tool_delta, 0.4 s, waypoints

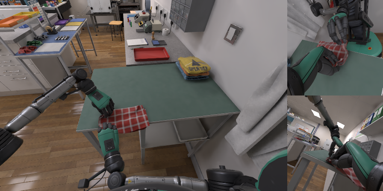R -189 491 254, -42 54 74, -9 -83 55, 0, tips 13 40 125, 23 48 125, 2 51 126, -13 47 122, -28 49 109. L -204 507 347, 1 100 0, -86 1 52, 12, tips 15 -33 125, 22 -60 125, 4 -60 125, -12 -59 122, -28 -61 110. Base. Head -8 45. Camera 1422, 0 72 69, 100 0 0

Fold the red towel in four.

R500500500t506531486i496485493m502490495r500500500l500500500 L500496504499501499488t503471488i498515495m500508497r500505500l500504499 B500500500
